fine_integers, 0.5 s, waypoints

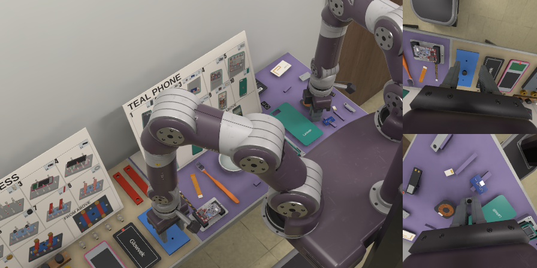R 344 -230 13, 0 0 -100, -84 54 0, 13. L 287 373 91, 0 0 -100, 0 100 0, 45. Base. Camera -296 679 1401, 48 -35 -81, -63 -77 -4
34364,-22989,1347,15139,-27509,-74,1318,28688,37265,9088,66,31371,17,4483,0,0,0

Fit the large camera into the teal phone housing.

37074,-16549,3993,17453,-26045,-159,969,28685,37285,9090,69,31367,8,4483,10,-2,1
